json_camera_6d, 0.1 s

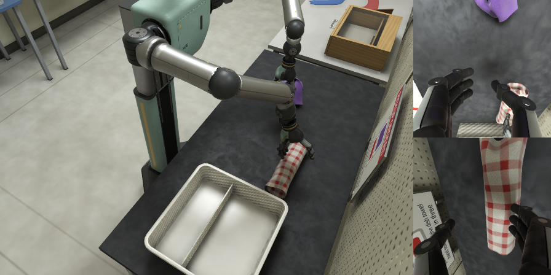R 384 71 1287, 36 76 54, -77 -9 63, 102, tips 0 -61 145, 23 59 147, 0 59 147, -23 59 147. L 359 -213 1463, -3 74 67, 85 38 -37, 32, tips 0 26 145, 23 -24 146, 0 -24 147, -23 -24 146. Base. Camera 1147, 0 -65 -76
{"right": {"position": [0.384, 0.071, 1.287], "rotation": [-0.530, 0.642, -0.555, -0.770, -0.090, 0.632], "gripper": 0.102, "thumb": [0.000, -0.061, 0.145], "index": [0.023, 0.059, 0.147], "middle": [0.000, 0.059, 0.147], "ring": [-0.023, 0.059, 0.147]}, "left": {"position": [0.359, -0.213, 1.463], "rotation": [0.526, -0.560, 0.640, 0.850, 0.375, -0.370], "gripper": 0.032, "thumb": [0.000, 0.026, 0.145], "index": [0.023, -0.024, 0.146], "middle": [0.000, -0.024, 0.147], "ring": [-0.023, -0.024, 0.146]}, "base": [0.000, 0.000, 0.000]}

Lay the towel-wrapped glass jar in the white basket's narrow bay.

{"right": {"position": [0.374, 0.068, 1.293], "rotation": [-0.530, 0.642, -0.555, -0.771, -0.091, 0.631], "gripper": 0.102, "thumb": [0.000, -0.060, 0.145], "index": [0.023, 0.058, 0.147], "middle": [0.000, 0.058, 0.147], "ring": [-0.023, 0.058, 0.147]}, "left": {"position": [0.359, -0.213, 1.464], "rotation": [0.526, -0.561, 0.639, 0.850, 0.376, -0.370], "gripper": 0.032, "thumb": [0.000, 0.025, 0.145], "index": [0.023, -0.024, 0.146], "middle": [0.000, -0.024, 0.147], "ring": [-0.023, -0.024, 0.146]}, "base": [0.000, 0.000, 0.000]}
